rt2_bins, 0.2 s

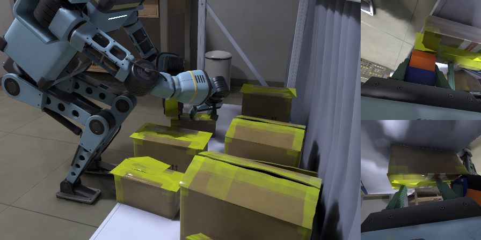R 544 68 400, -40 52 -75, -80 -60 1, 75. L 432 25 418, 10 -48 -87, 98 21 0, 58. Base. Camera 731 -1129 899, -21 89 -40, 97 23 0

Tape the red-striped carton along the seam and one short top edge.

0 128 128 128 128 128 128 82 125 143 144 151 133 128 144 128 128 128
